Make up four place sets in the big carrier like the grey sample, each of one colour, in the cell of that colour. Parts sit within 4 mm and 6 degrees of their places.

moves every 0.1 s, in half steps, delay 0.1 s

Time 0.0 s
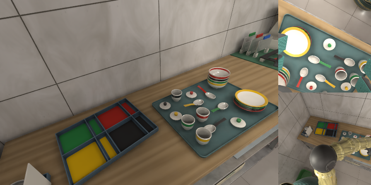C537 R615562354500600499421500439112e591435259

hold
B504500500
B514500500
B526500500
B538500500
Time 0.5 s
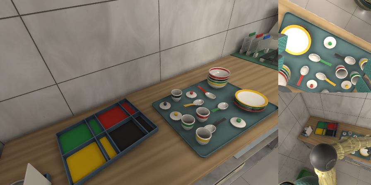C537 R613561357500600500421500439112e590435261

B548500500
B554500500
B557500500
B557500500
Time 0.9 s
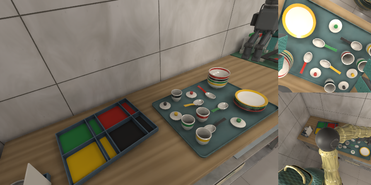C537 R599562375500600499421500439112e577435277

B554500500
B547500500
B538500500
B526500500
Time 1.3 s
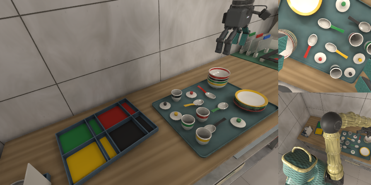C537 R585562393500600499421500439112e563435295

B512500501
hold
hold
hold
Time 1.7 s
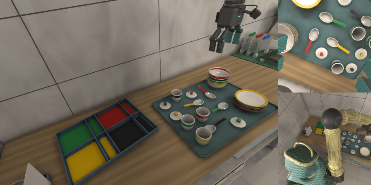C537 R583562396500600499421500439112e559435301

hold
hold
R501498498
hold
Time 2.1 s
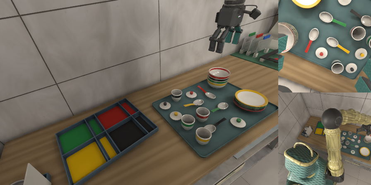C537 R582562396500600499421500439112e559435301

hold
hold
hold
R501500498
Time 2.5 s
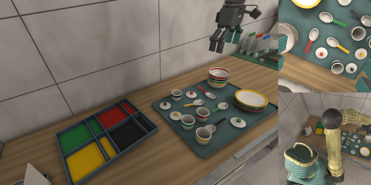C537 R582562396500600499421500439112e559435301

R501504494498502499500
R501508492494504499500e511498509
R502512490492504499500e519496515
R506516487491504500500e521496516
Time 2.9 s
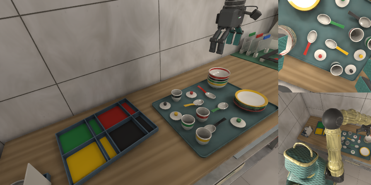C537 R583563395501600496420498441112e560435301

R506518481489506500500e524498520
R504520477486508498500e527498523
R506524476485508495500e532498527
R510526474483508494500e536498532
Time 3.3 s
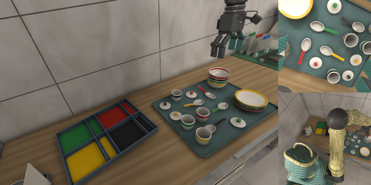C537 R584568390501599487417494445112e565434306

R509526471483510494500e540498533
R509524469481510494500e544500535
R510524467479510493500e549502537
R512526468480510491500e553502539
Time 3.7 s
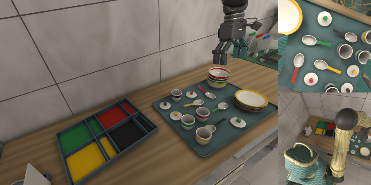C537 R586574383505596471412491454112e577434315

R513524466481510489500e555504542
R513522466482510487500e560506542
R514520469482508486500e562510543
R515520472483508484500e564514544
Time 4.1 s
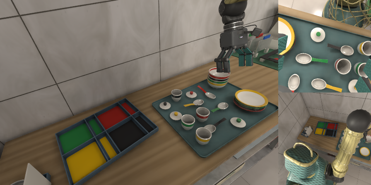C537 R589579377510591459408493460112e586434321

R517520472484508482500e567516546
R518518475487506481500e570518545
R517514481491504481500e571520543
R517514486493504481500e572522541
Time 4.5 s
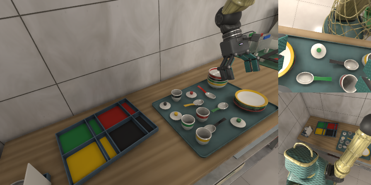C537 R593583371520583449406502466112e601438331

R518514488496504480500e573526542
R519514493498504479500e572530539
R516512498503504479500e571532536
R516512503506504481500e572534535
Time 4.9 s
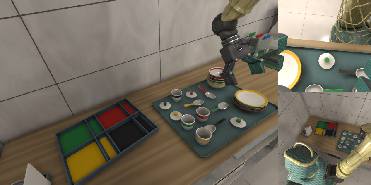C537 R597586369531578446406516468112e617443339

R515510507510502483500e571536532
R513510510513502482500e569538531
R511510514514504482500e568540530
R510510518517504486500e565542527
